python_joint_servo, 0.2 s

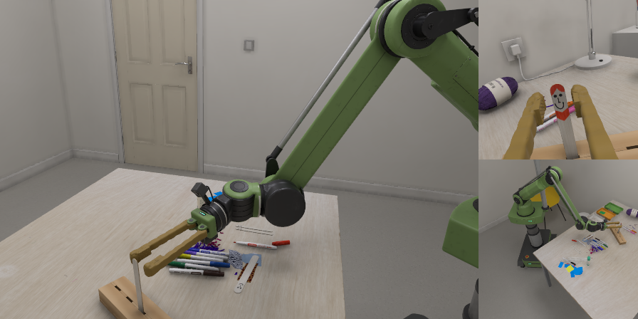R joints -66 56 147 76 40 100, 288 938 873, -26 95 -15, 96 26 0, 34. Torso joints 198. Camera -260 1085 1278, 79 -50 -34, -52 -85 3
arm.servo_j([-1.151, 0.975, 2.573, 1.324, 0.699, 1.743])
arm.gripper.move(0.034)
torso.move(0.198)

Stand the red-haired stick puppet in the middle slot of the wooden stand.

arm.servo_j([-1.147, 0.966, 2.578, 1.326, 0.704, 1.741])
arm.gripper.move(0.074)
